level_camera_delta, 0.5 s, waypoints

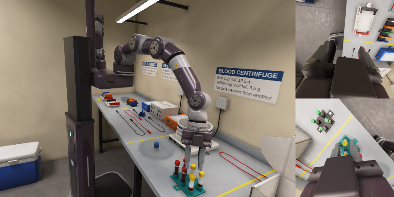R 177 343 488, -3 97 -23, -98 1 18, 33. L -439 168 1504, 0 100 -1, 93 0 36, 94. Base. Camera 464, 1 23 97, 100 -5 0

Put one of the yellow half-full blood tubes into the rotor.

R501549500500500500500 L500500500500500500500 B500500500
